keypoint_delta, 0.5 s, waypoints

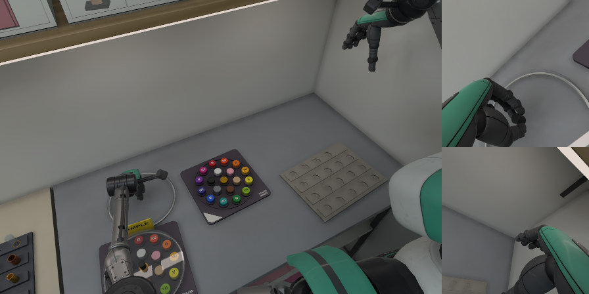R 354 397 689, 0 100 0, -24 0 97, 96, tips 15 -12 123, 21 106 124, 4 106 125, -13 107 122, -28 104 102. L -288 779 521, -1 100 0, 33 1 -94, 12, tips 15 -32 124, 24 -58 126, 6 -60 126, -10 -40 66, -21 -39 59. Base. Camera 821, -2 73 68, 100 3 0

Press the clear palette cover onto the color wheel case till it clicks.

R500500500 L500487501497501511505501489t503472488i497516494m499514493r500500497l501500497 B500500500
